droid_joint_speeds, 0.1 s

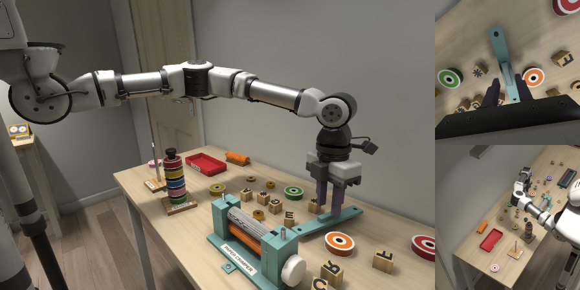R joints 6 93 105 71 82 77 -60, 718 -402 63, 0 0 -100, -26 -96 0, 33. Torso joints 674. Base. Camera 252 -650 389, 53 79 -32, 81 -58 -8

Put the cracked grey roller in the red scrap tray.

[-0.31, 0.18, -0.17, 0.94, 0.25, 0.05, 0.24, 0.58, 0.007, 0.000, 0.000, 0.00]
